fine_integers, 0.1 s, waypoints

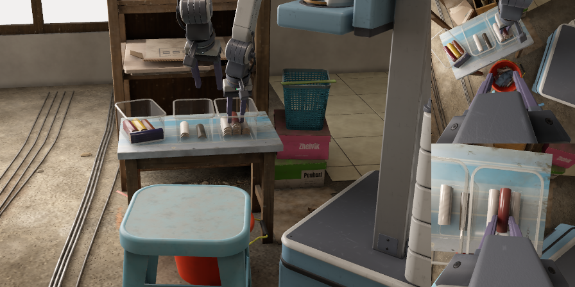R 669 21 398, 24 -24 -94, -71 -70 0, 25. L 582 246 577, 22 -43 -88, -91 -41 -3, 46. Camera -423 1443 1044, 59 -72 -38, -78 -63 -1
66857,2103,39830,27391,-11440,4892,2546,58243,24578,57699,23639,-15428,6316,4570

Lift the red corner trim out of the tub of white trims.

66851,2136,40429,27447,-11301,4775,2114,58232,24585,57676,23638,-15263,6451,4570
